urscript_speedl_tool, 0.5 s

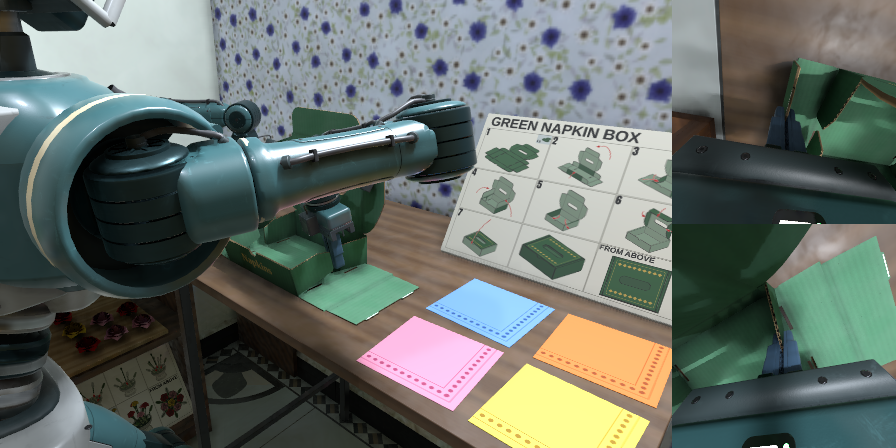R -3 394 815, 19 98 11, 50 0 -87, 2. L -191 363 997, 0 100 1, 70 0 -71, 2. Base. Camera 421, 0 37 93, 100 1 0

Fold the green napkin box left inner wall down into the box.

speedl(in_tool([0.000, 0.000, 0.000, 0.00, 0.00, 0.00]), a=5) # right
rq_move(255) # right
speedl(in_tool([0.000, 0.068, -0.085, 0.00, 0.00, 0.00]), a=5) # left
rq_move(255) # left
set_base([0.000, 0.000, 0.000])
